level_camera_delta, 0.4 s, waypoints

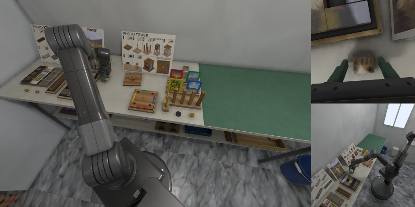R -409 619 718, -34 94 9, 25 0 97, 71. Camera 647, 0 81 59, 100 0 0

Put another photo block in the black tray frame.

R500500500501500500467
